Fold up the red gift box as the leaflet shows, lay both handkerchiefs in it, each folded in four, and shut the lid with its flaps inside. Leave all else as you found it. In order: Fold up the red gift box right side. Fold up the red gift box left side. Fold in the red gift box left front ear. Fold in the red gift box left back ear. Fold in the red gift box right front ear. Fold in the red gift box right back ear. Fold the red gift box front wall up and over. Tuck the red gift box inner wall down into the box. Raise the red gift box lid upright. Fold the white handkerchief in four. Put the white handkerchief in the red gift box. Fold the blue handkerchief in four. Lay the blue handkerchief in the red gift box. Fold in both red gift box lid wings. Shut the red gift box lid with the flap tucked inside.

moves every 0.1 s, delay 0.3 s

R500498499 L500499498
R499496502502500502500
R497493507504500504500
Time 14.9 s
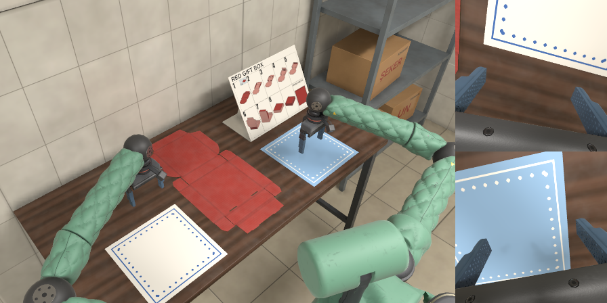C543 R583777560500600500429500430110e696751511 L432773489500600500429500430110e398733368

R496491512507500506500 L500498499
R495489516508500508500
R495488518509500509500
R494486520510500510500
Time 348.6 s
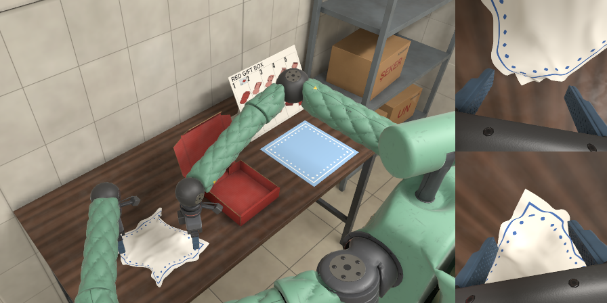C543 R473792461500600500521500402091e559696545 L410792456500600500540500408091e443729333

R494496507500512500500 L506495493500513500500
R494495508500514500500 L507495492500516500500
R494495508500515501497 L507496492500517500500
R493496509500515501500 L508496492500517500500
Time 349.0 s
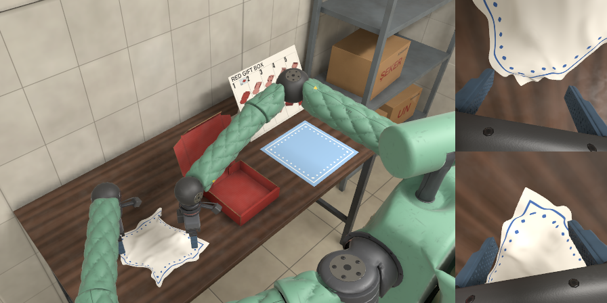C543 R472791462500600500514500401091e559696545 L411791455500600500532500405091e443728333

R493497509500515500500 L508496492500517500500
R493497509500516500500 L509496492500518500500
R492497509500516500500 L508497492500517500497
R492497509500516500500 L508497492500517500500
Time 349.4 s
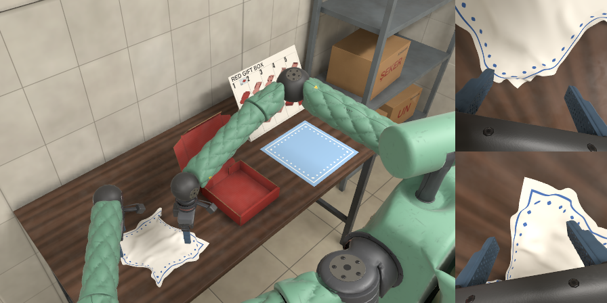C543 R468790465500600500493500400088e559696545 L414790451500600500508500400091e444728329

R493497509500517500500 L509497492500518500500
R492497509500517501500 L510497492500519500500e501498497
R492498510500517501497 L510497492500519500500e501497497
R492498510500517500500 L510498491499519500500
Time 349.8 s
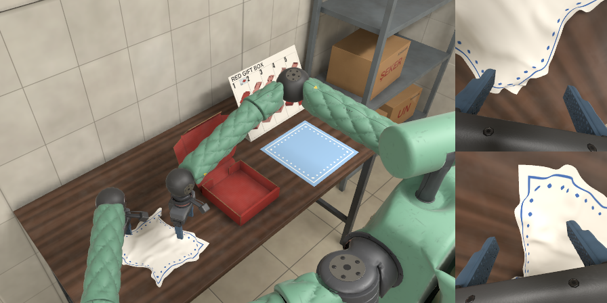C543 R465789469500600500470500405088e559696545 L417789448500600500483500401088e445727325

R492499510500517500500 L510499491499519500500
R491499509500517500500 L510499491500519500500
R491499510500518500500 L510498491500519500500
R491499509500518500500e493502492 L510498492500519500500
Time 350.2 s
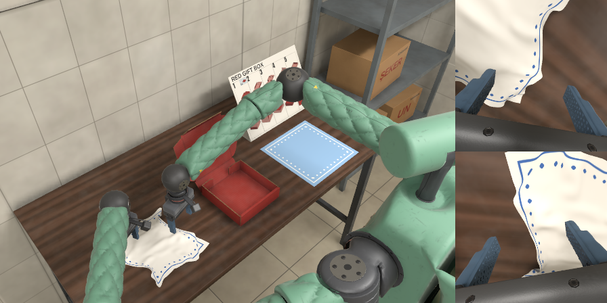C543 R461789473500600500447500415085e559695544 L420789445500600499457499410088e446726321

R491500509500517500497e492502491 L512499493500519500497
R490500508501517501500e491506491 L513500494500520500500
R489501507500517501500e491510492 L514501495500519500500
R488502506500517500500e490510490 L515503496500519500500
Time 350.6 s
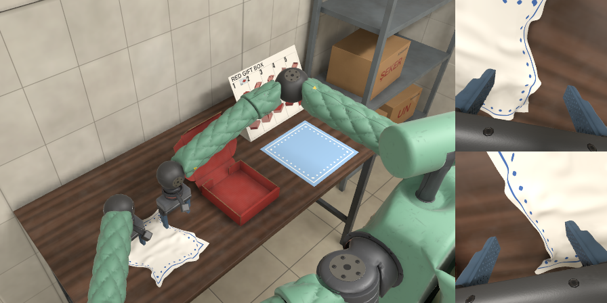C543 R456789477500600500427500431085e558695543 L424789441500600500433500425088e448726318

R487503506500517500497e489511489 L515504497500518500500
R487504504500517500500 L516504497500518500500
R487505504500517501500 L517504498500518500500
R487505504500516501500 L518505499500519500497
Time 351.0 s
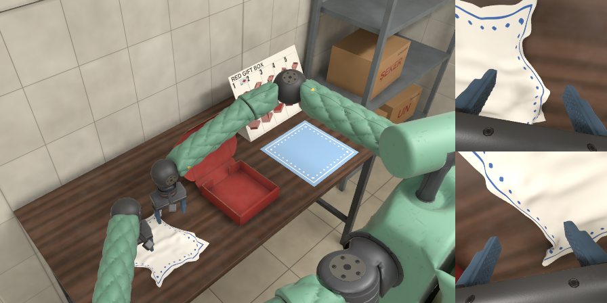C543 R451790480500600500413500451079e556695541 L430791439500600500416500446085e449725315

R486505503500516500500 L518505500500518500500
R486506502500516500500 L518506500500517500500
R486506502500515500497 L517506500500517500500
R486506503500515501500 L517506500500517500500
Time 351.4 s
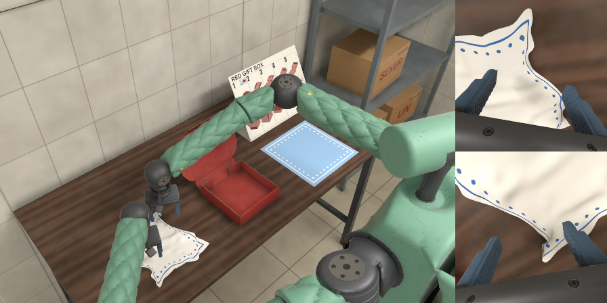C543 R445793481500600500404500473079e553697538 L436793439500600500404500471082e450726313

R487505502500514501500 L518506500500516500500
R488506502501513500500 L517506500499515500500
R491509501500510500500 L513509500499511500497e497501506
R496516500 L507515501500506500497
